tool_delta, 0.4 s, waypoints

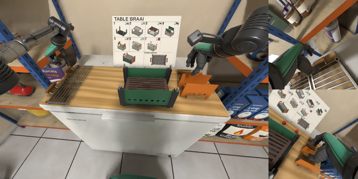R 235 246 354, 1 99 14, 9 -14 99, 36, tips 15 22 124, 23 72 125, 6 72 125, -10 41 66, -21 39 59. L -428 323 535, 4 100 -1, 99 -4 -9, 48, tips 15 -15 124, 24 -78 125, 7 -78 125, -10 -40 66, -21 -39 59. Base. Head 5 36. Camera 399, -1 72 69, 100 2 0

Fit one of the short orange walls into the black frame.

R453523522500499501500t500500500i500500500m500500500r500500500l500500500 L500500500500500500499t500500500i500500500m500500500r500500500l500500500 B500500500
